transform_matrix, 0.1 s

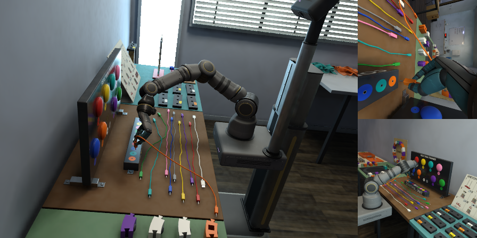R 553 284 114, 48 31 -82, -53 85 1, 1, tips 13 30 104, 14 49 105, 5 38 53. Base. Camera 473 1201 734, -7 -88 -48, -99 2 12
matrix: -0.697 -0.533 0.480 0.553 -0.430 0.846 0.314 0.284 -0.574 0.012 -0.819 0.114; gripper: 0.001; thumb: 0.013 0.030 0.104; index: 0.014 0.049 0.105; middle: 0.005 0.038 0.053
base: 0.000 0.000 0.000

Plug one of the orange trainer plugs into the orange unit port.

matrix: -0.684 -0.497 0.534 0.566 -0.353 0.866 0.354 0.294 -0.638 0.054 -0.768 0.085; gripper: 0.000; thumb: 0.014 0.041 0.100; index: 0.015 0.038 0.101
